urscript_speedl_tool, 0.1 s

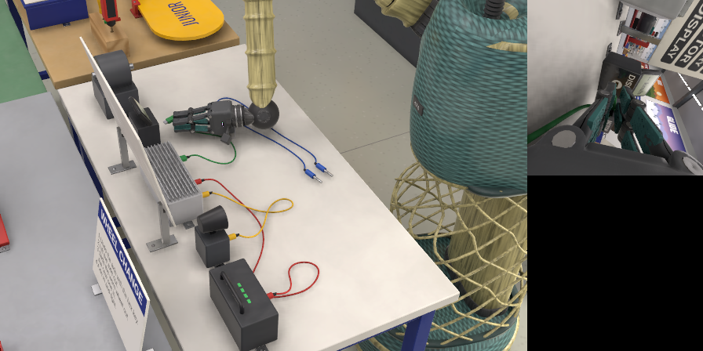R -208 1266 1630, -99 10 -5, -9 -99 -5, 10. Camera 1313, 1 67 74, 100 -2 0

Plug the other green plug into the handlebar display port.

speedl(in_tool([0.008, -0.016, 0.016, 0.00, 0.00, 0.00]), a=5)
rq_move(254)
